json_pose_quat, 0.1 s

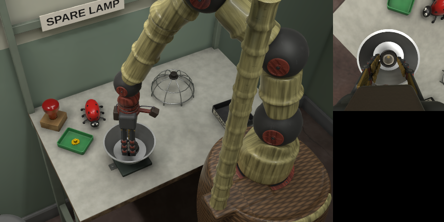R 346 301 92, -1 0 -100, 88 -48 0, 55. Camera -504 625 1241, 60 -32 -74, -43 -90 4
{"arm": {"position": [0.346, 0.301, 0.092], "rotation": [0.001, -0.861, -0.509, 0.003], "gripper": 0.055}}

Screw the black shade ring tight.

{"arm": {"position": [0.346, 0.299, 0.091], "rotation": [-0.004, -0.959, -0.282, 0.001], "gripper": 0.051}}
